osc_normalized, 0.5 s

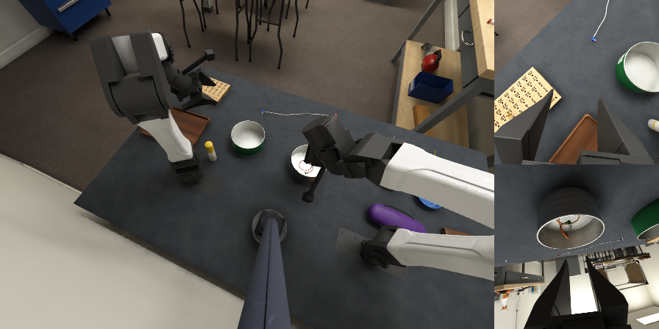R 237 -48 105, 69 18 -70, -23 97 3, 30. L 341 349 112, 38 -41 -83, -85 -52 -13, 75. Camera -103 25 624, 40 18 -90, 40 -92 0

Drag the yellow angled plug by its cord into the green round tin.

[0.091, -0.016, -0.078, 0.009, -0.023, -0.010, 0.19, 0.000, 0.000, 0.000, 0.000, 0.000, 0.000, -1.00]
